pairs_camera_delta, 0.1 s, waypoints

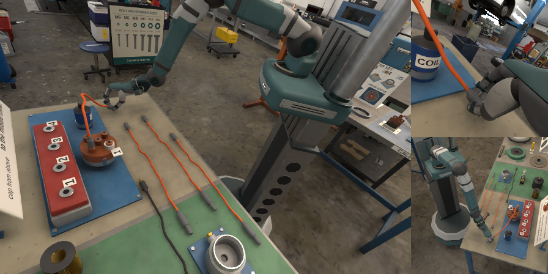R -395 -130 883, -51 77 37, -84 -54 -3, 13, tips 16 33 124, 21 61 125, 4 61 125. Base. Camera 1403, 21 -75 -63

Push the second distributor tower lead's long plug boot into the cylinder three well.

position x=+1 y=+0 z=+1 rotation rx=+0.0 ry=+0.1 rz=+0.0 grip=-12 thumb thumb_x=+3 thumb_y=+25 thumb_z=-10 index index_x=-1 index_y=-17 index_z=-6 middle middle_x=+1 middle_y=-9 middle_z=-4 | base forward=+0 left=+0 turn_left=+0.0
